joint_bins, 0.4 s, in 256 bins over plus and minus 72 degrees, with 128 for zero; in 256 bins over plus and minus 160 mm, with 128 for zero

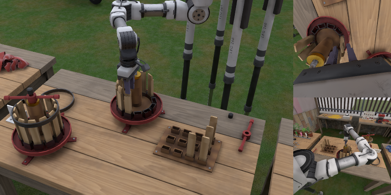R joints 37 92 -84 102 -87 95 -54, 730 121 216, 1 1 -100, 87 49 1, 28. Torso joints 667. Base. Camera 1329 1016 1016, -48 -62 -62, -79 61 -1

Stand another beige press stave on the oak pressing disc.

106 130 126 123 129 126 144 65 128 128 128 128
